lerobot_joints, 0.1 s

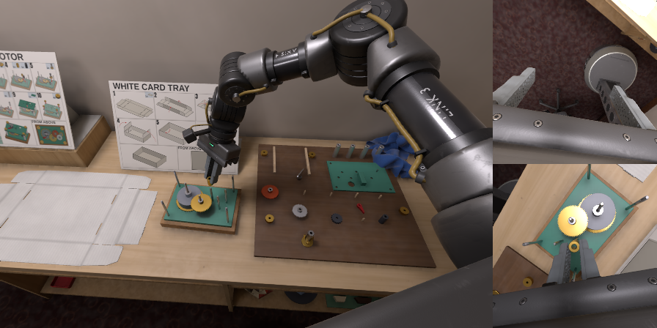R joints 101 13 -120 85 -46 29 -129, 543 -48 144, -18 33 -93, 89 46 -1, 15. L joints 3 123 4 139 -68 27 145, 295 460 311, 0 0 -100, 0 -100 0, 110. Torso joints 758. Base. Head -17 48. Camera 125 -21 652, 64 -19 -75, -29 -96 0
{"right_j1.pos": 101.3, "right_j2.pos": 12.6, "right_j3.pos": -119.9, "right_j4.pos": 84.6, "right_j5.pos": -46.3, "right_j6.pos": 28.5, "right_j7.pos": -128.6, "right_grip.pos": 13, "left_j1.pos": 3.4, "left_j2.pos": 123.0, "left_j3.pos": 4.4, "left_j4.pos": 139.4, "left_j5.pos": -68.2, "left_j6.pos": 26.5, "left_j7.pos": 144.8, "left_grip.pos": 100, "t1.pos": 758.0, "forward.pos": 0.0, "left.pos": 0.0, "turn_left.pos": 0.0, "pan.pos": -16.9, "tilt.pos": 48.2}

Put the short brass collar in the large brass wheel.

{"right_j1.pos": 100.6, "right_j2.pos": 11.9, "right_j3.pos": -120.3, "right_j4.pos": 83.9, "right_j5.pos": -45.9, "right_j6.pos": 29.0, "right_j7.pos": -130.0, "right_grip.pos": 0, "left_j1.pos": 3.4, "left_j2.pos": 123.0, "left_j3.pos": 4.4, "left_j4.pos": 139.4, "left_j5.pos": -68.2, "left_j6.pos": 26.6, "left_j7.pos": 145.0, "left_grip.pos": 100, "t1.pos": 758.0, "forward.pos": 0.0, "left.pos": 0.0, "turn_left.pos": 0.0, "pan.pos": -16.9, "tilt.pos": 48.3}
